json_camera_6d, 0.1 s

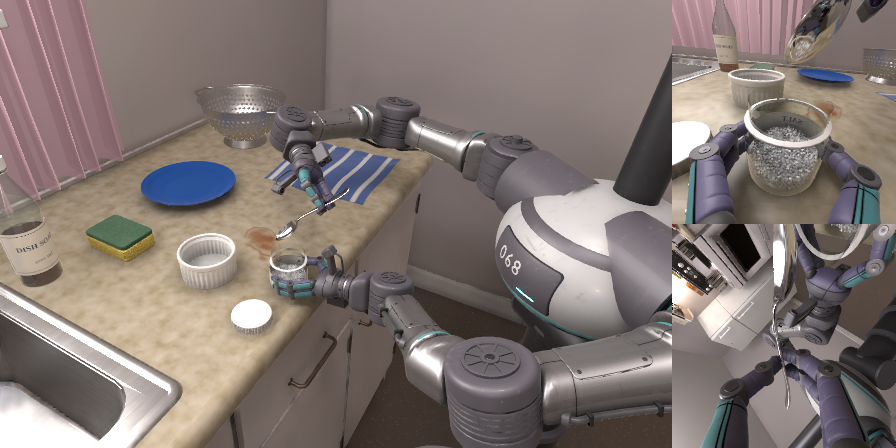R -20 -26 655, 33 77 -55, 49 36 79, 0, tips 0 -6 95, 8 2 95, -8 4 95. L -73 74 705, -87 -17 47, 49 -48 73, 51, tips 0 32 95, 8 -30 96, -8 -30 96. Camera 485, 4 -83 -56
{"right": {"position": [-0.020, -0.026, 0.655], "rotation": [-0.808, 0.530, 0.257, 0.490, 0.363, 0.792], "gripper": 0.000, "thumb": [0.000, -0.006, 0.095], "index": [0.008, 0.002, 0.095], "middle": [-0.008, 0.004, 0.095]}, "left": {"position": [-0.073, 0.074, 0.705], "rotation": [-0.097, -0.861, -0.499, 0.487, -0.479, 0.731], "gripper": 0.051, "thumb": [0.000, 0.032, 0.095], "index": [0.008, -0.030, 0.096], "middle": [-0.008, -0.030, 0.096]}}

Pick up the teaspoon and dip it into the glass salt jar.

{"right": {"position": [-0.018, -0.026, 0.653], "rotation": [-0.729, 0.594, 0.340, 0.599, 0.314, 0.736], "gripper": 0.000, "thumb": [0.000, 0.003, 0.091], "index": [0.008, -0.007, 0.090], "middle": [-0.008, -0.003, 0.092]}, "left": {"position": [-0.073, 0.074, 0.705], "rotation": [-0.097, -0.861, -0.499, 0.487, -0.479, 0.731], "gripper": 0.037, "thumb": [0.000, -0.006, 0.080], "index": [0.008, 0.002, 0.087], "middle": [-0.008, 0.002, 0.087]}}
